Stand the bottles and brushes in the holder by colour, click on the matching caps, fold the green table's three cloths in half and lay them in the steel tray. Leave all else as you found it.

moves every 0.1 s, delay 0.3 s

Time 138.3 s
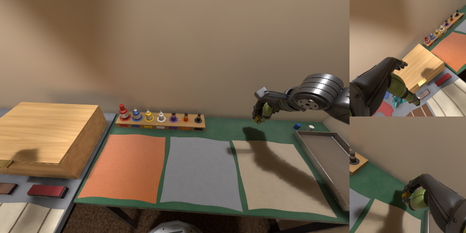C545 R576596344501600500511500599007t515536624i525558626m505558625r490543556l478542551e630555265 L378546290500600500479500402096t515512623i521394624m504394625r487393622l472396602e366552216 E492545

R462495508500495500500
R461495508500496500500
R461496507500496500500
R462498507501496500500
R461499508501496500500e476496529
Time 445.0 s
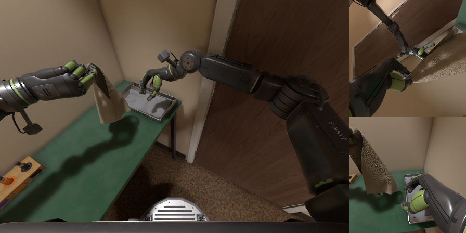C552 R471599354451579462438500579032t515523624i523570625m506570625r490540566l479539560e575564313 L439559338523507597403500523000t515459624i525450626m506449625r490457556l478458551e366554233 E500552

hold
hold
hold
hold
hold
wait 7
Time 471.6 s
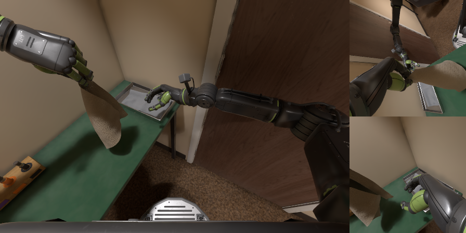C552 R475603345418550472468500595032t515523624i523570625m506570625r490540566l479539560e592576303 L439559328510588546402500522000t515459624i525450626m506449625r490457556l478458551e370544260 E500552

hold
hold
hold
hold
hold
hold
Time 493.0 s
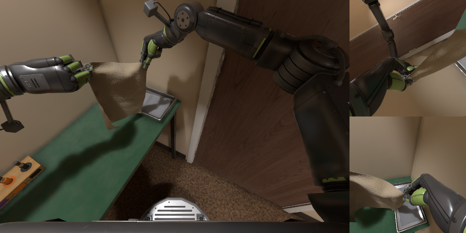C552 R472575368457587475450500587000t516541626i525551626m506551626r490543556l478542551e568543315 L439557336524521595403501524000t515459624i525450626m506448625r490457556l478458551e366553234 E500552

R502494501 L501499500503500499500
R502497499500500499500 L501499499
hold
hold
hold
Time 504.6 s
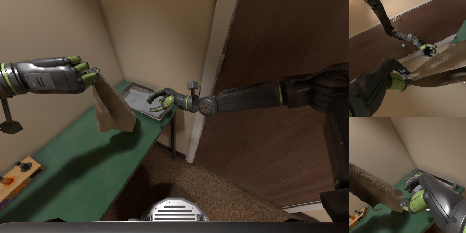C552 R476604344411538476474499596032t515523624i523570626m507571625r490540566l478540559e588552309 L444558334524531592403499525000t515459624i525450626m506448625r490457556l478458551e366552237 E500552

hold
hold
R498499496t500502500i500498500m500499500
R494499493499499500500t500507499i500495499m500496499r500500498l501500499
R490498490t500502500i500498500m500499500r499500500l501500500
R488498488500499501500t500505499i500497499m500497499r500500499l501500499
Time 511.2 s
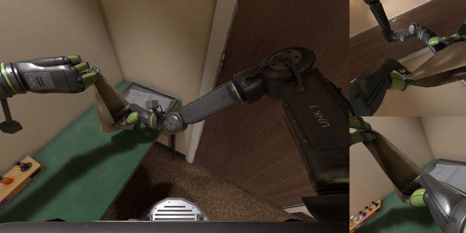C552 R447605323412534468467501594000t516540625i524550625m508550627r490540561l479540555e561548316 L444557334524531592403499525000t515459624i525450626m506448625r490457556l478458551e366552237 E500552

Rr500501498
Rl500501499
Rr499501499
Rr499502499
hold
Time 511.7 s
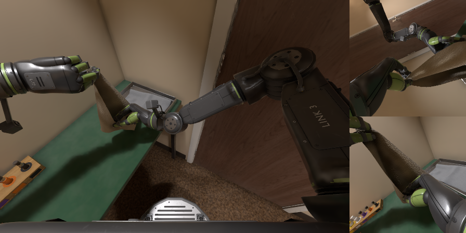C552 R447605323412534468467501594000t516540625i524550625m508550627r490541557l478541551e561548316 L444557334524531592403499525000t515459624i525450626m506448625r490457556l478458551e366552237 E500552

hold
hold
hold
hold
hold
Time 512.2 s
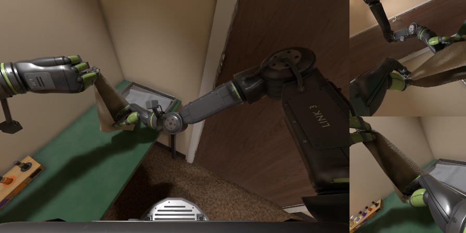C552 R447605323412534468467501594000t516540625i524550625m508550627r490543556l478542551e561548316 L444557334524531592403499525000t515459624i525450626m506448625r490457556l478458551e366552237 E500552

hold
hold
hold
hold
hold
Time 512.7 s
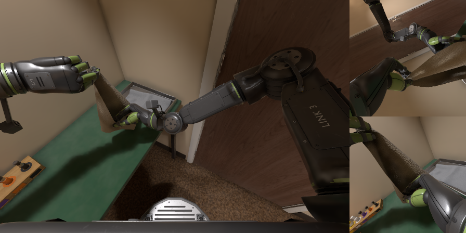C552 R447605323412534468467501594000t516540625i524550625m508550627r490543556l478542551e561548316 L444557334524531592403499525000t515459624i525450626m506448625r490457556l478458551e366552237 E500552

hold
hold
hold
hold
hold
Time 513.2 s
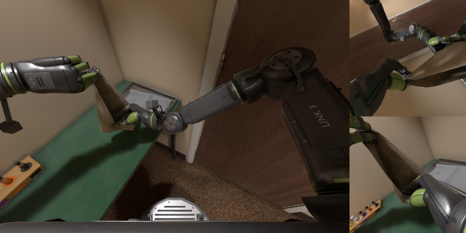C552 R447605323412534468467501594000t516540625i524550625m508550627r490543556l478542551e561548316 L444557334524531592403499525000t515459624i525450626m506448625r490457556l478458551e366552237 E500552

hold
hold
R502498503 L500498502498499499500
R503497508501499500500 L498498506497498499500
R504495513501498499500 L497498511495496499500
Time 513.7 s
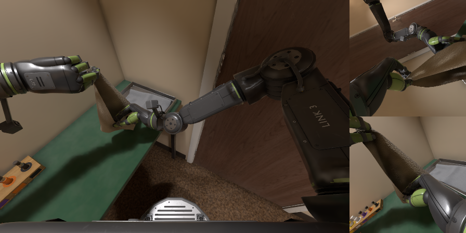C552 R447605323412534468467501594000t516540625i524550625m508550627r490543556l478542551e561548316 L444557334524531592403499525000t515459624i525450626m506448625r490457556l478458551e366552237 E500552

R505494516501498498500 L496497515493495498500
R506494518 L495496516493495498500
R505493517501498499500 L495495515493494498500
R505493516501498499500 L495495515493494498500
R505494516501498498500 L495496515493494498500
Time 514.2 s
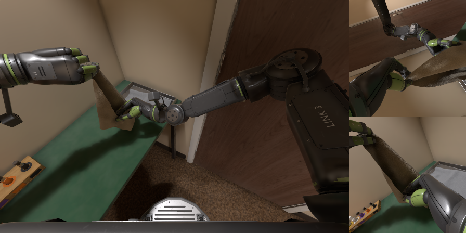C552 R448603329413536467464500593000t516540625i524550625m508550626r490543556l478542551e564548316 L441557339519539590402504519000t515459624i525450626m506448625r490457556l478458551e366551242 E500552

R505494516 L495496515493494498500e503495514
R505493516501499499500 L496496514494495498500e503494514
R505494515501498499500 L496496514493495498500e503495514
R505494514501498498500 L496497514493494498500e504495515
R505493514501498498500 L496496514493494498500
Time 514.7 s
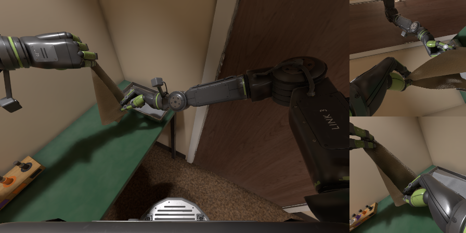C552 R451601339415539464461500592000t516540625i524550625m508549626r490543556l478542551e568552316 L438556348512550586401511507000t515459624i525450626m506448625r490457556l478458551e367550250 E500552

R505492513 L497496513493494498500
R506493512501499499500 L497497512493494499500
R506493512501498498500 L496497512493495498500
R505493511 L496497512493495498500
R505492510501498499500 L497497511494494498500
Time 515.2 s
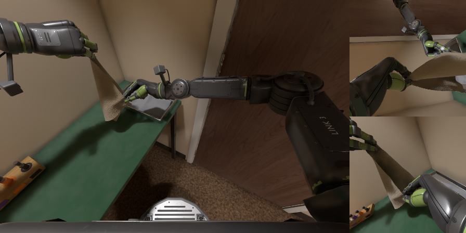C552 R453598347418542462458500591000t516540625i524550625m508549626r490543556l478542551e571560314 L435555356505561579401515495000t515459624i525450626m506448625r490457556l478458551e369547258 E500552

R505492509501498499500 L497496511494494498500
R505492508501499498500 L497497510493495498500
R505491507501500497500 L497497509493495498500
R505490506501501496500 L497497508493494498500
R505491504501503493500 L498497508493494498500
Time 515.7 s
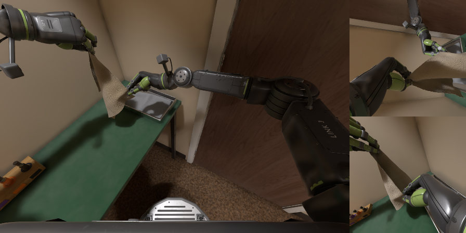C552 R456595354420545460455500589000t516541625i524550625m508549626r490543556l478542551e572564314 L432555363501571570403518483000t515459624i525450626m506448625r490457556l478458551e372545265 E500552

R505490503501506491500 L497498508493494498500
R504489502501507490500 L497498507493495499500
R504489501501507489500 L497498506494495499500
R505489500501508489500 L498498505494494498500
R506489499502508489500 L497499505493494498500
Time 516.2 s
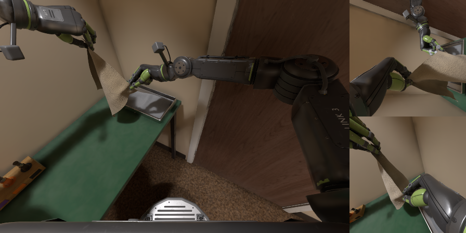C552 R458591357425556465461504592000t516540625i524550626m508549626r490543556l478542551e570550315 L429555368497581559406518470000t515459624i525450626m506448625r490457556l478458551e374542271 E500552

R505488499502507489500 L497499504493495498500
R505488498501507489500 L498500504493495498500
R505489497501507489500 L498501504493494498500
R505489496501508489500e477471482 L498501504493494498500
R504489495501508489500e481478484 L498501502493495498500
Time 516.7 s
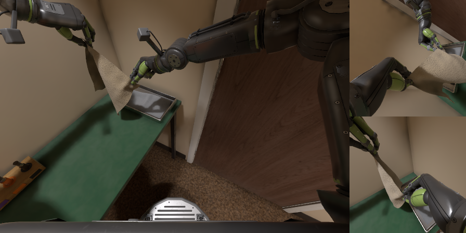C552 R461586358434571477475508596000t516540625i524550626m508549626r490543556l478542551e560520309 L427555371495588547411517458000t515459624i525450626m506448625r490457556l478458551e377540276 E500552

R504489495501507489500e484483486 L499502502493495498500
R505488494501507489500e487486488 L499503502493494498500
R505489494501507490500e490490491 L499503501493494498500
R504489493501507490500e492493493 L500504501493495498500
R504489492501507489500e492495494 L501505501493495498500
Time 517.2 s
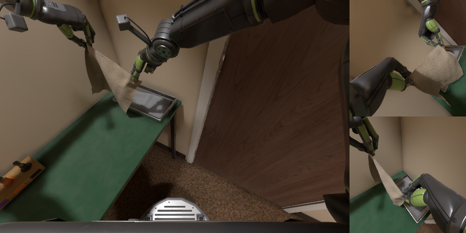C552 R463581357448584487491510599000t516540625i524550626m508549626r490543556l478542551e548504299 L426557373495594534416514447000t515459624i525450626m506448625r490457556l478458551e380538280 E500552

R504488493501507489500e492496495 L500505500493494498500
R504488492501507489500e492498497 L501505499493494498500
R504489491501507489500e491499497 L502505499493495498500
R504489492501507489500e490500498 L503506498493495498500
R504488492501507489500e489502499 L503506498493494498500
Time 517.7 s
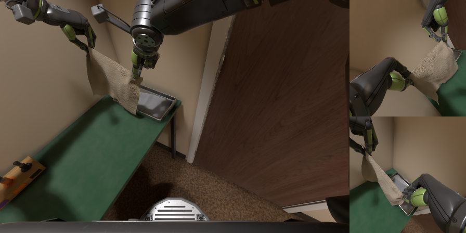C552 R466576354465593495506508599000t516540625i524550626m508549626r490543556l478542551e544499294 L425560373496598520423510437000t515459624i525450626m506448625r490457556l478458551e383537283 E500552

R504489492501507490500e489503499 L504506497493494499500
R504491492501506491500e490504500 L504505497494495499500
R504491493501505492500e491505502 L504503497495496498500e503497503
R503493495501504493500e492505503 L504502497496497499500
R502495496500503495500e493504503 L503501498497498499500
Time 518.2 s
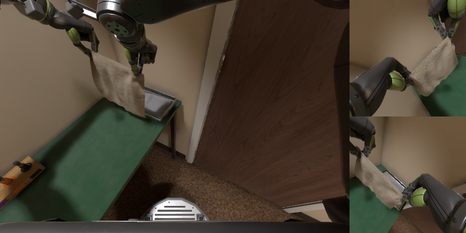C552 R469570351484599500521503598000t516540625i524550626m508548626r490543556l478542551e539498293 L427564372498600506431503428000t515459624i525450626m506448625r490457556l478458551e385537285 E500552

Re496503502
hold
hold
hold
hold
